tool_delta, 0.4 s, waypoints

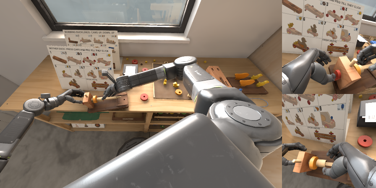R -230 518 326, -70 63 -34, -5 44 90, 40, tips 15 19 125, 21 74 126, 4 74 126, -12 73 122, -28 76 109. L -373 539 322, 73 67 12, 17 0 -99, 41, tips 15 -19 125, 21 -75 125, 4 -75 125, -12 -75 122, -27 -77 110. Base. Head -27 55. Camera 602, 1 83 55, 100 -1 0

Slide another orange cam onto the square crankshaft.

R464515365500500500501t500500500i500501500m500500500r500503500l501502500 L501500500500500500501t500499500i501500500m500500500r500499500l500500500 B500500500 E500500
